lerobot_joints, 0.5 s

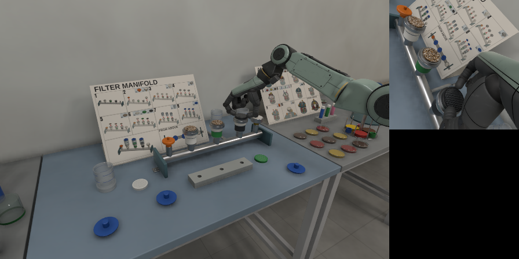R joints 23 13 94 21 -76 -34, 625 -142 135, 0 0 -100, 98 19 0, 25, tips 23 25 130, 23 86 131, 8 53 76, -13 51 68. Torso joints 773. Camera 293 628 473, 53 -73 -43, -81 -58 0
{"j1.pos": 23.3, "j2.pos": 13.1, "j3.pos": 94.1, "j4.pos": 20.6, "j5.pos": -76.1, "j6.pos": -33.6, "grip.pos": 22, "thumb_x.pos": 22.6, "thumb_y.pos": 24.8, "thumb_z.pos": 129.7, "index_x.pos": 22.6, "index_y.pos": 85.5, "index_z.pos": 130.9, "middle_x.pos": 7.9, "middle_y.pos": 53.3, "middle_z.pos": 76.5, "ring_x.pos": -13.3, "ring_y.pos": 50.9, "ring_z.pos": 67.8, "t1.pos": 772.6}

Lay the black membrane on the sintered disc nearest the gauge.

{"j1.pos": 23.3, "j2.pos": 13.1, "j3.pos": 94.9, "j4.pos": 20.5, "j5.pos": -76.9, "j6.pos": -33.2, "grip.pos": 26, "thumb_x.pos": 22.0, "thumb_y.pos": 20.4, "thumb_z.pos": 131.1, "index_x.pos": 22.1, "index_y.pos": 89.8, "index_z.pos": 131.9, "middle_x.pos": 7.9, "middle_y.pos": 52.8, "middle_z.pos": 77.9, "ring_x.pos": -13.3, "ring_y.pos": 50.4, "ring_z.pos": 68.8, "t1.pos": 772.5}
